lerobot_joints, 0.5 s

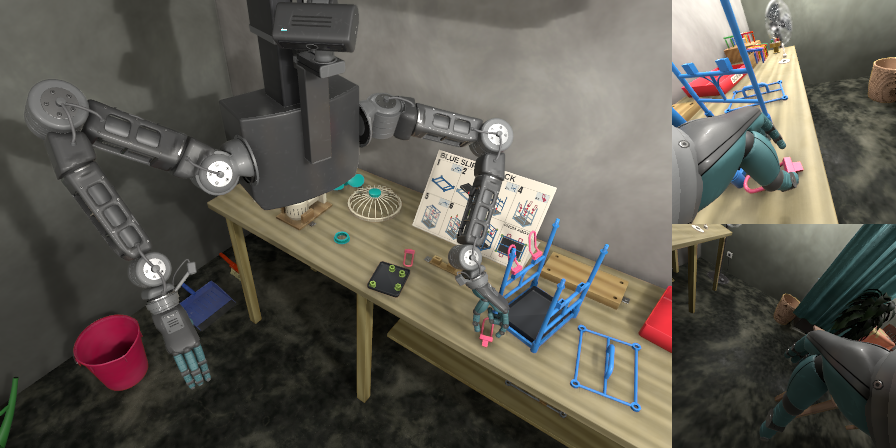R joints 20 134 -67 144 1 -12 105, 288 -446 250, 0 0 -100, 100 0 0, 96, tips 15 -12 123, 21 106 124, 4 106 125, -13 107 122. L joints 71 58 -120 105 6 -49 142, 512 288 47, 23 -31 -92, -81 -59 0, 26, tips 15 -19 124, 15 -75 125, 6 -44 74, -10 -40 65. Torso joints 460. Base. Camera 945 -468 1078, -66 40 -63, 54 84 -3
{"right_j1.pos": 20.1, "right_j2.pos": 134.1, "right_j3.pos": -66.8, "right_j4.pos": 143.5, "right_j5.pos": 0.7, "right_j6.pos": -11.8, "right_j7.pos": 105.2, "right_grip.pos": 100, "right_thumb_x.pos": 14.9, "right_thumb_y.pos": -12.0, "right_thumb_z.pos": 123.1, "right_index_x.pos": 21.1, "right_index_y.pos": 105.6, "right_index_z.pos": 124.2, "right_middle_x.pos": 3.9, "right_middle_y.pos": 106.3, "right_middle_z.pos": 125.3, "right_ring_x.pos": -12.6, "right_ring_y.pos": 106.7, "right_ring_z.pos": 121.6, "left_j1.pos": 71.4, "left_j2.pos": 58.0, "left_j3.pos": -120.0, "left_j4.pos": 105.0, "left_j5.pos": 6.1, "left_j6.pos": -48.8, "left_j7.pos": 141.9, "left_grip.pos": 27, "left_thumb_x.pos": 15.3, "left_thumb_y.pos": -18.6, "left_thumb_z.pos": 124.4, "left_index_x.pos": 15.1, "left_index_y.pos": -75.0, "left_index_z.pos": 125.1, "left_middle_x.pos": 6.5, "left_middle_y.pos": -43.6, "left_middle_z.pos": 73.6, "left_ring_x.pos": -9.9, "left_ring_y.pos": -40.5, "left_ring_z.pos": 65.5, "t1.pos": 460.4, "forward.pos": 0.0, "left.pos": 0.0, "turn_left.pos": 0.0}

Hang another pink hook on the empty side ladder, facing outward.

{"right_j1.pos": 20.1, "right_j2.pos": 134.1, "right_j3.pos": -66.8, "right_j4.pos": 143.5, "right_j5.pos": 0.7, "right_j6.pos": -11.8, "right_j7.pos": 105.2, "right_grip.pos": 100, "right_thumb_x.pos": 14.9, "right_thumb_y.pos": -12.0, "right_thumb_z.pos": 123.1, "right_index_x.pos": 21.1, "right_index_y.pos": 105.6, "right_index_z.pos": 124.3, "right_middle_x.pos": 3.9, "right_middle_y.pos": 106.3, "right_middle_z.pos": 125.3, "right_ring_x.pos": -12.6, "right_ring_y.pos": 106.7, "right_ring_z.pos": 121.6, "left_j1.pos": 67.2, "left_j2.pos": 55.5, "left_j3.pos": -118.9, "left_j4.pos": 100.2, "left_j5.pos": 3.0, "left_j6.pos": -47.0, "left_j7.pos": 144.8, "left_grip.pos": 28, "left_thumb_x.pos": 15.3, "left_thumb_y.pos": -17.6, "left_thumb_z.pos": 124.4, "left_index_x.pos": 15.1, "left_index_y.pos": -76.0, "left_index_z.pos": 125.1, "left_middle_x.pos": 6.5, "left_middle_y.pos": -43.6, "left_middle_z.pos": 74.6, "left_ring_x.pos": -9.9, "left_ring_y.pos": -40.5, "left_ring_z.pos": 66.4, "t1.pos": 460.4, "forward.pos": 0.0, "left.pos": 0.0, "turn_left.pos": 0.0}
